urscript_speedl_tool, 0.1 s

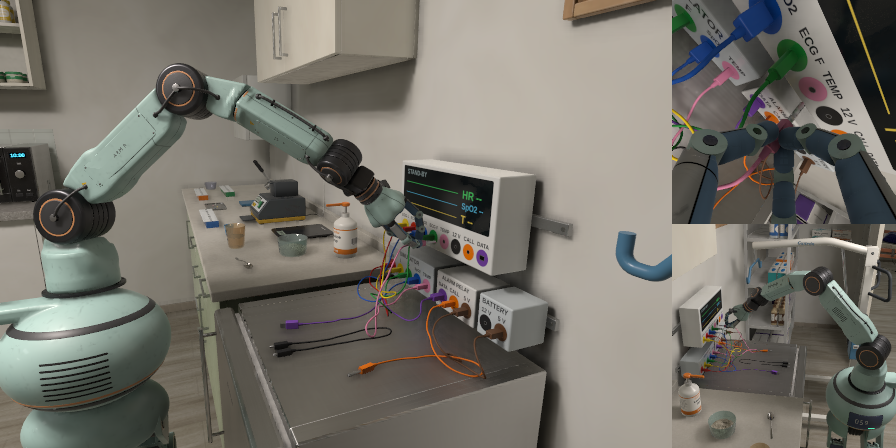R 182 263 914, 70 70 18, 56 -37 -74, 5, tips 0 -14 146, 3 2 142, -12 6 146. Base. Camera 483, 0 24 97, 100 0 0

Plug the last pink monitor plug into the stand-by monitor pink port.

speedl(in_tool([0.031, 0.015, 0.034, 0.01, 0.12, -0.04]), a=5)
rq_move(254)
set_thumb([0.000, 0.000, 0.000])
set_index([0.000, 0.000, 0.000])
set_middle([0.000, 0.000, 0.000])
set_base([0.000, 0.000, 0.00])
